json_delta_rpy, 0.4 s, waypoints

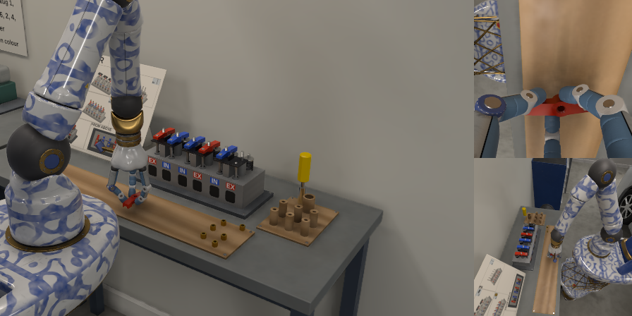R 363 57 36, 0 0 -100, 89 -45 0, 21, tips 0 -17 146, 15 8 147, -18 9 147. Base. Camera -567 -798 737, 78 46 -43, 52 -85 4

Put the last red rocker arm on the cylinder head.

{"arm": {"position": {"x": 49.9, "y": -46.9, "z": 66.3}, "rotation": {"roll": -0.2, "pitch": 0.3, "yaw": 40.2}, "grip": 0.04, "thumb": {"thumb_x": 0.0, "thumb_y": 1.9, "thumb_z": -0.9}, "index": {"index_x": -6.0, "index_y": -1.8, "index_z": -2.1}, "middle": {"middle_x": 7.2, "middle_y": -2.7, "middle_z": -2.6}}, "base": {"forward": 0.2, "left": 0.0, "turn_left": 0.0}}
